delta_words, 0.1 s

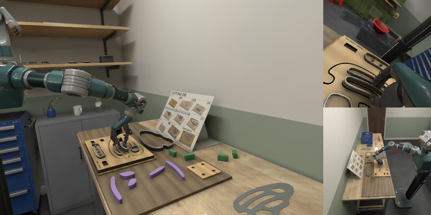R -220 348 940, -1 100 1, -93 0 -36, 16, tips 15 30 124, 23 61 126, 7 61 125, -10 43 56, -22 42 51. Base. Camera 416, -1 19 98, 100 5 0

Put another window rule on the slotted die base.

R down 4 away 1 cw 1 close 15t503523492i498486495m499490495r500500500l500500500 B500500500
